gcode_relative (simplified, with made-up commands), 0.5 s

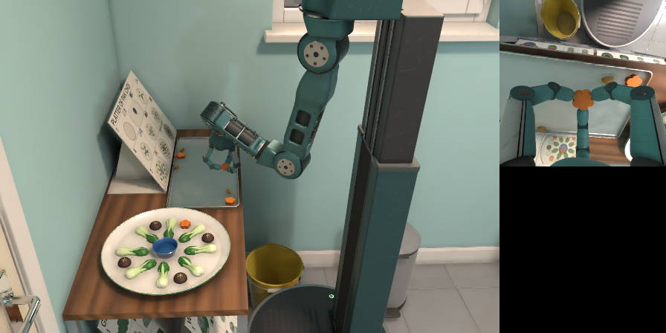R 330 -210 63, 0 0 -100, 37 93 0, 28, tips 0 -23 136, 20 11 136, -19 11 136. Base. Camera 300 1148 935, -3 -84 -54, -100 3 1

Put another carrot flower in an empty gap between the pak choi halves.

G91 G1 X44.9 Y96.1 Z0.2 A0.0 B-0.1 C29.9 S25.9
